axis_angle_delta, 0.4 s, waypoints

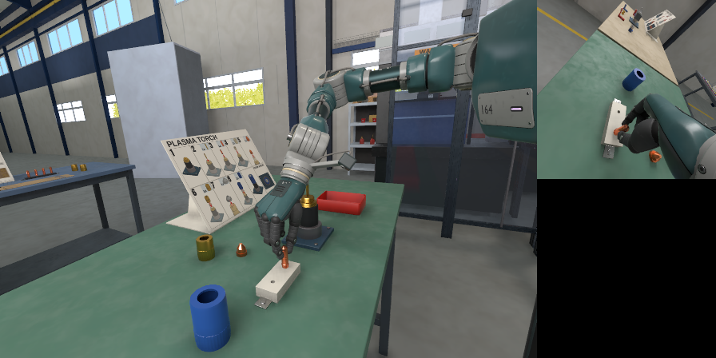R 477 89 918, 0 1 -100, 55 84 1, 2, tips 15 35 124, 16 59 125, 7 44 67, -10 40 60, -21 40 54. Base. Camera 395 530 1176, 22 -94 -24, -97 -21 -6

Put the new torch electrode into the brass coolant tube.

position: 0.0 -0.3 3.4; gripper: 0.0; thumb: 0.1 0.6 -0.2; index: 0.1 -0.6 -0.2; middle: 0.0 0.0 -0.2; ring: 0.0 0.1 -0.2; little: 0.0 0.1 -0.1
base: 0.0 0.0 0.0
